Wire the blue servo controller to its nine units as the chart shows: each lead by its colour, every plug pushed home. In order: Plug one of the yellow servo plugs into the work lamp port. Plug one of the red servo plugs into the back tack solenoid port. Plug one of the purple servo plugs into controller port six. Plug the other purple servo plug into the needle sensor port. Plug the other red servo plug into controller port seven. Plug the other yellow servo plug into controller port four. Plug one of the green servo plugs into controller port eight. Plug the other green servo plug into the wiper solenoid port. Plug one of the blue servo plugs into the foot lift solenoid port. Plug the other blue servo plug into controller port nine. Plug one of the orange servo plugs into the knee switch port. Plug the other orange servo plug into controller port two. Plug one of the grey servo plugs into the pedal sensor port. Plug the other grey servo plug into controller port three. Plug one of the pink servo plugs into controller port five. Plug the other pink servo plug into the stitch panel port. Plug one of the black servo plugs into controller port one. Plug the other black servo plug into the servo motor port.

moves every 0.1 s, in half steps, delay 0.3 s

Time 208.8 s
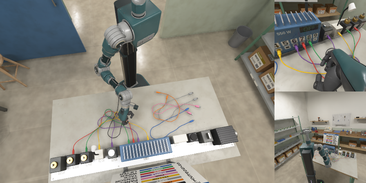C567 R488763307540591487440515422013t517527607i518566608m506543574r490540566l478539559e434735397

R502500503
R501500502
hold
hold
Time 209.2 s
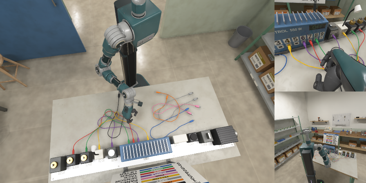C567 R493762310540591488444514418013t517527607i518566608m506543574r490540566l478539559e435736398

B500499504
B501494515
B502488531
B504482547
B505477559
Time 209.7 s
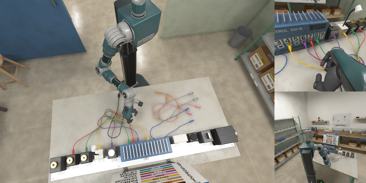C567 R494762310540591488445514418013t517527607i518566608m506543574r490540566l478539559e435736398

B506473568
B506472572
B507472573
B506474569
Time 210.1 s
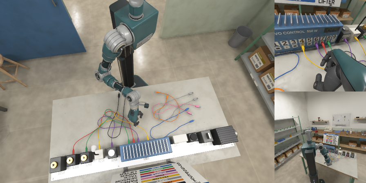C567 R507762305542591494457514411013t517527607i518566608m506543574r490540566l478539559e436736386

B505477561
B504481549
B503487534
B501493518
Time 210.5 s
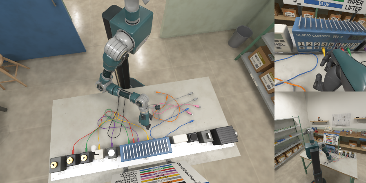C567 R526762302542591503476514404013t517527607i518566608m506543574r490540566l478539559e440736366

hold
hold
hold
hold
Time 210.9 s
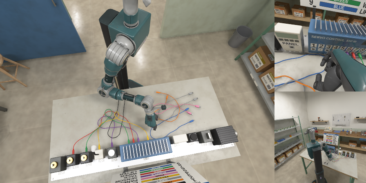C567 R535762301541591506484514402013t517527607i518566608m506543574r490540566l478539559e444736356

hold
hold
hold
R502500503
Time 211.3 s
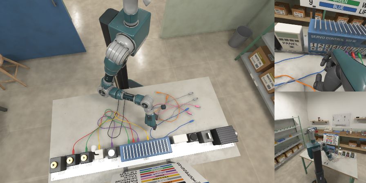C567 R534762302542591506484514402013t517527607i518566608m506543574r490540566l478539559e444736356

R521502505498496501500
R545506507497490500500
R574508510496482501500
R594510510494478499500
R614506513493474500500
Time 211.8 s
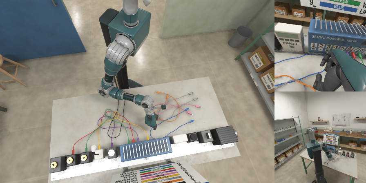C567 R536762302541591506485513402013t517527607i518566608m506543574r490540566l478539559e445736356

R625504514492472499500e587504463
R631500515492470499500
R631500515493470498500
R628504515493470498500
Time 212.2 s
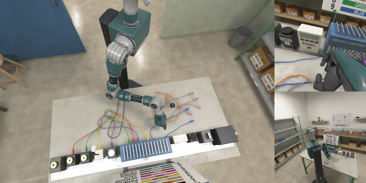C567 R554765303540591509500510400013t517527607i518566608m506543574r490540566l478539559e458738351

R622514514492472496500
R607528513492476496500
R586540511495480496500
R559546509498486497500
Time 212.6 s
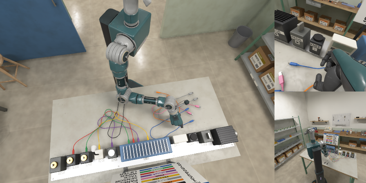C567 R581765306538592513521505402013t517527607i518566608m506543574r490540566l478539559e478737345

R538548507499492498500
R518542504499496498500e516494498
R505532504
R498516501
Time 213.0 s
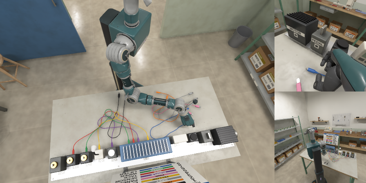C567 R600773308538591515536501407013t517527607i518566608m506543574r490540566l478539559e492735344

hold
hold
hold
R504504502
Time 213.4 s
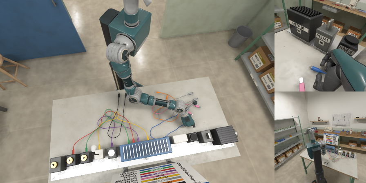C567 R603780308538591515537500407013t517527607i518566608m506543574r490540566l478539559e494734344

R511510502e512492489
R517512502e517488482
R516514501e515488484
R508516501
R501516502
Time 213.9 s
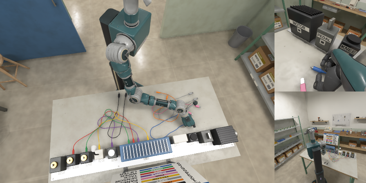C567 R604781308538591515537500407013t517527607i518566608m506543574r490540566l478539559e495734343

R498514504
R498512504
hold
R500504503
